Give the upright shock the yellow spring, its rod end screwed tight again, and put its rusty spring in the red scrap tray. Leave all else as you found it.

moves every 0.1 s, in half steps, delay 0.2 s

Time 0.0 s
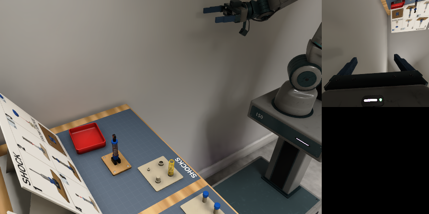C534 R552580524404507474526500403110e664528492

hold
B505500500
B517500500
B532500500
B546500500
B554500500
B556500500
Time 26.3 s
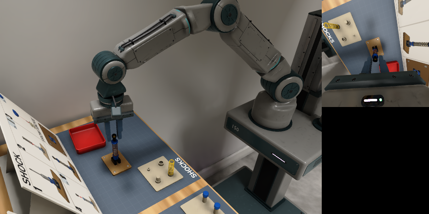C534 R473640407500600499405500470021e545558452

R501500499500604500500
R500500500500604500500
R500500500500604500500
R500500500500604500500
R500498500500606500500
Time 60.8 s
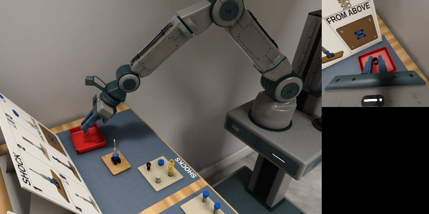C534 R443651433435575485479501598016e548554457

R501526499
R501518499
R500510500
hold
hold
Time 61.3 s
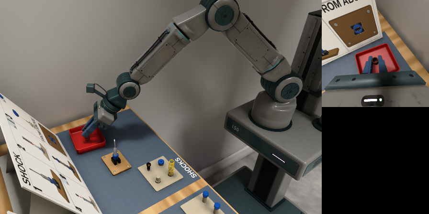C534 R443658433435575485479501598016e546556456

R500502500500500500522
hold
R500502500
hold
hold
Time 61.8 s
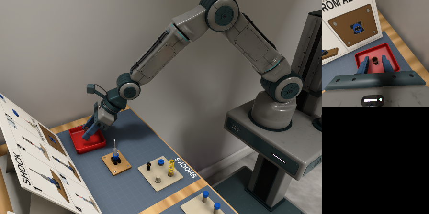C534 R443658433435575485479501598038e545557456

hold
R517478503
R537454506
R559440500500498500500
R575444490501494499500
R589464473500488497500
R598486459500484497500
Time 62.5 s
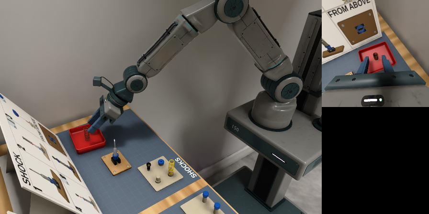C534 R450650433435575485478501598038e553549458

R600498450500482497500
R600498445501482499500
R599498449501482499500
R599500449500482497500
R600500450500482497500
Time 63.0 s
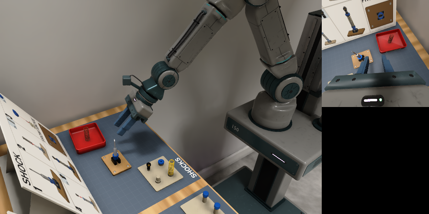C534 R476645423439576477465501594038e569538458

R602498449500482497500
R600498448501482496500
R599498449501482496500
R595502450500482497500
R585510452500484497500
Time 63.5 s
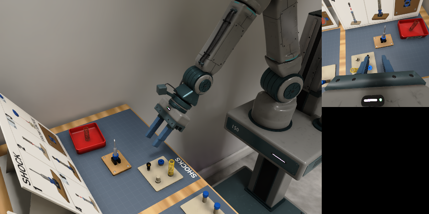C534 R503645410445577467450501586038e583532457

R547524462501490499500
R510534473
R493526487
hold
hold
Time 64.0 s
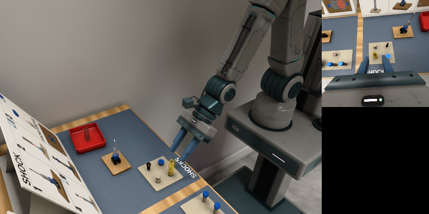C534 R520649399450578462440501580038e588531453

R500500500
R499502499500500500495
R490514493
R483526489
R482530487
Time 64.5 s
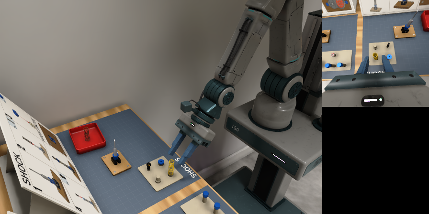C534 R519651399450578462441501580032e587532452

R486522489
R493512493
R496506496500498500503
hold
R499500501500500500495
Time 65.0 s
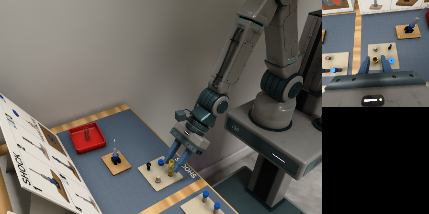C534 R516656396450578462441501580033e580535447

hold
R500500500500500500481
hold
hold
hold
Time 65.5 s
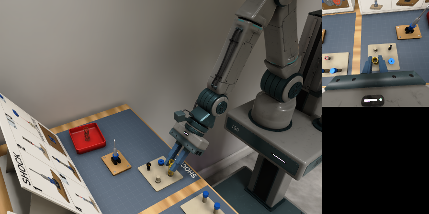C534 R515657396450578462440501580016e579536447

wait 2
R500482500
R499460501
R494434503
R483420506500502500500
R458422511500508500500
